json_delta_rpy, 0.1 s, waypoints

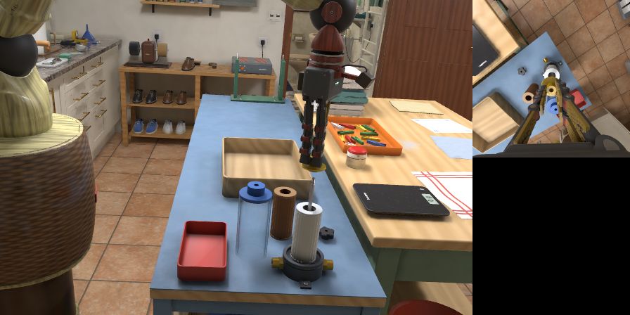R 645 -357 283, 0 0 -100, -74 -67 0, 19. Base. Camera 241 -1096 597, 28 88 -37, 96 -28 5

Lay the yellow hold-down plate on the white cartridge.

{"arm": {"position": {"x": -0.7, "y": -3.7, "z": -9.8}, "rotation": {"roll": -0.4, "pitch": 0.1, "yaw": -0.4}, "grip": 0.07}, "base": {"forward": 0.5, "left": -0.9, "turn_left": 0.0}}
